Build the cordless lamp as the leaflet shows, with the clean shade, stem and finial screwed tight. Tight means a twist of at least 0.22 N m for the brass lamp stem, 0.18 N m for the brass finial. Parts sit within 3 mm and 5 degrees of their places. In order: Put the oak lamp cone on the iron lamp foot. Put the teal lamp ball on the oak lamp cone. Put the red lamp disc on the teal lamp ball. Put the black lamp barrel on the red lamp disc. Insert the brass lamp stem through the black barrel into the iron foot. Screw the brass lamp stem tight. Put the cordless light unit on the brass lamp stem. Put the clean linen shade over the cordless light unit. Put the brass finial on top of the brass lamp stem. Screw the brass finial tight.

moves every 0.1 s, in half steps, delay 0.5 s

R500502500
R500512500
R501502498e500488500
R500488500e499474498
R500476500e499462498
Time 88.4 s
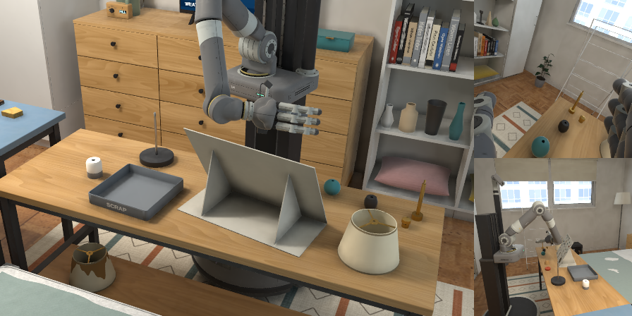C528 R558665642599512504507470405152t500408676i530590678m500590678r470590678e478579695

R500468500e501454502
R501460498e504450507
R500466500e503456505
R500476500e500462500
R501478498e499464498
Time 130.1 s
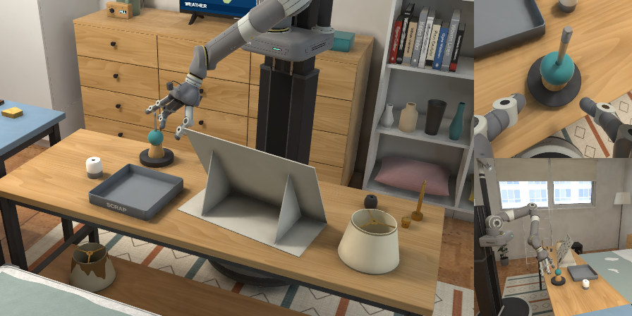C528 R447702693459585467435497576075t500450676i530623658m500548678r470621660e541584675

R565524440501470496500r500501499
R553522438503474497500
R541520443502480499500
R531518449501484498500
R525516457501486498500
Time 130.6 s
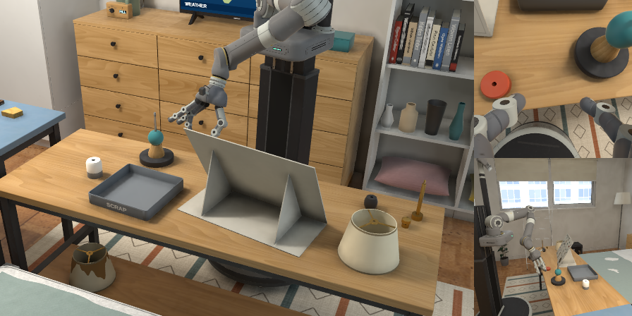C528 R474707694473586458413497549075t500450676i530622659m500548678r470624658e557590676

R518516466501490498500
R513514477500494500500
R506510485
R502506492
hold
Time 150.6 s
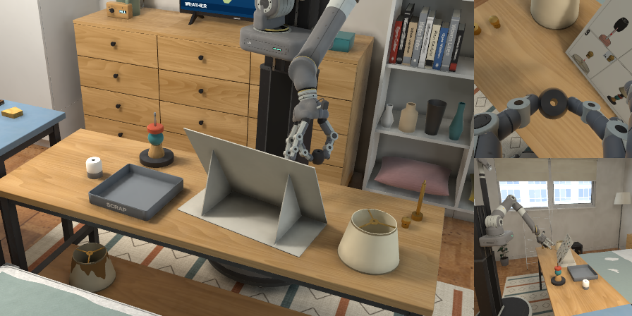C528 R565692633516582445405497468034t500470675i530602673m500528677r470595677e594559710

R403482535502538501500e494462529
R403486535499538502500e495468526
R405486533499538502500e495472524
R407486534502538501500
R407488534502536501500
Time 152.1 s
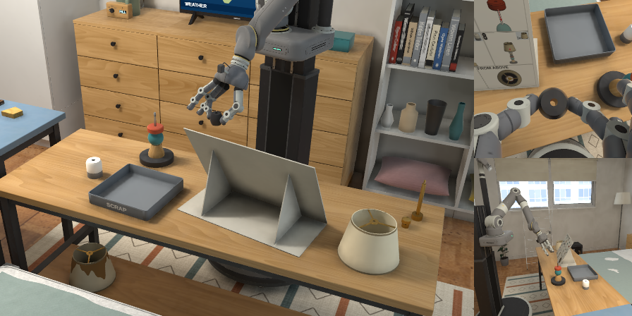C528 R484675665462582458424498565034t500470675i530594676m500528677r470595677e569544703

R438496520500518500500e482482513
R448498516499514502500e490482514
R457498513501510502500e496484513
R467498507502508501500e504484516
R476500505500506500500
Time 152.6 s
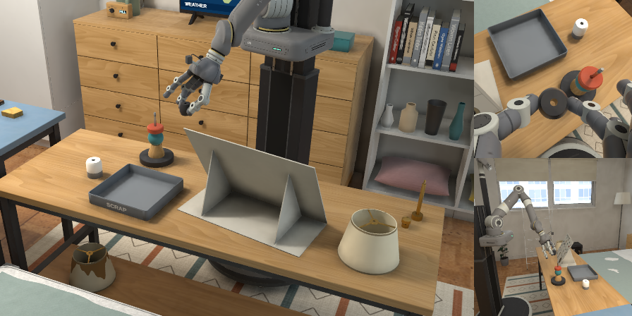C528 R459672675451582471447498584034t500470675i530594676m500528677r470595677e552541699

R487502502
R494502498
R497502497502500501500
hold
hold
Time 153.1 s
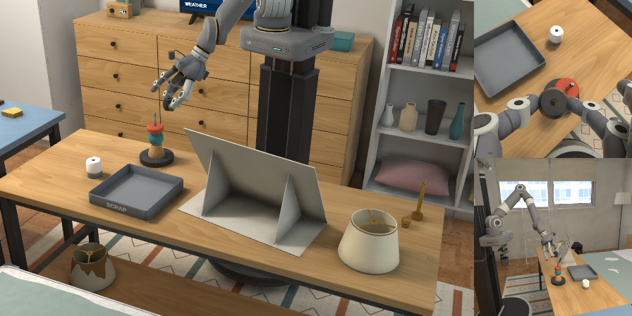C528 R446671680447582478458497591034t500470675i530594676m500528677r470595677e541540698

hold
hold
hold
R495502496
hold
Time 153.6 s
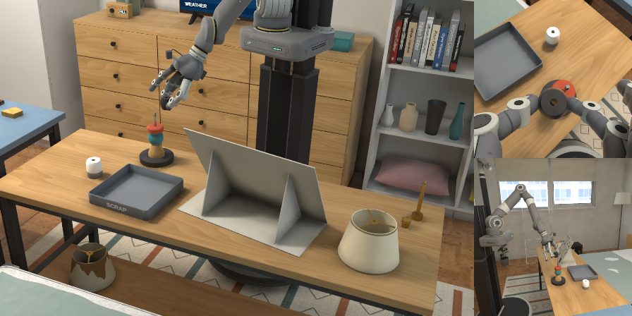C528 R444671681447582478459497591034t500470675i530594676m500528677r470595677e540540698

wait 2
R487504501
R476506504
R467508505
R465508505
R469508506
R474510505
R479510502
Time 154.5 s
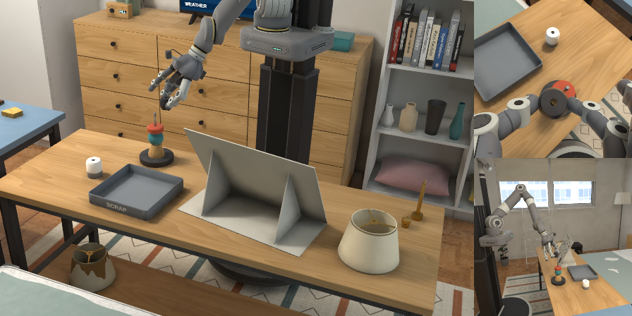C528 R443671681447582478459497591034t500470675i530594676m500528677r470595677e539540698

R484510499
R490510499
R494510498
R496512499
R497512497
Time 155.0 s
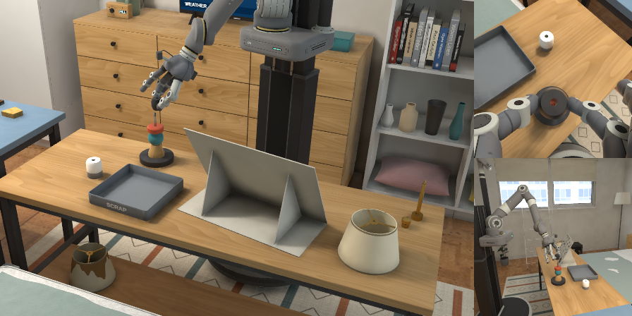C528 R436673683447582478459497591034t500470675i530594676m500528677r470595677e533543695

R497512497
R497512497
R497514497
R499514498
R499510498
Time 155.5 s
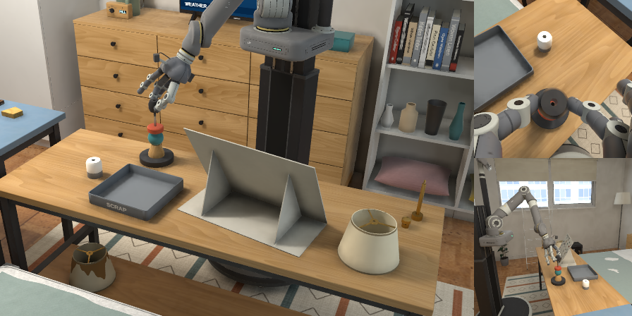C528 R434675683447582478459497591034t500470675i530594676m500528677r470595677e532546693

hold
hold
R497520497
R497536497e520518489
R497544497
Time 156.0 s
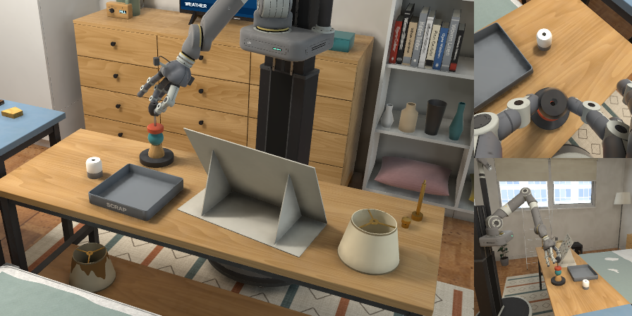C528 R434678683447582478459497591034t500470675i530594676m500528677r470595677e532549690

R499542498
R499534498
R499524498
hold
hold
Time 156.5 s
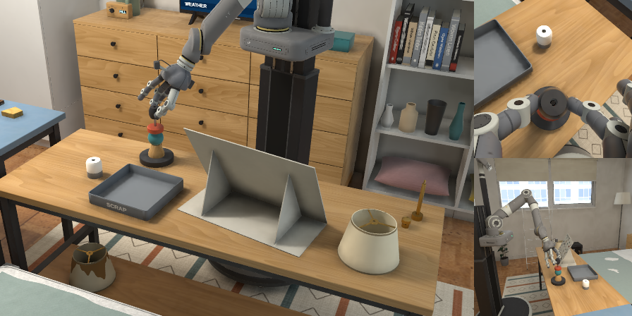C528 R434682683447582478459497591034t500470675i530594676m500528677r470595677e532553688

hold
hold
hold
Rt500509498m500485496
Rt500501500m500499500
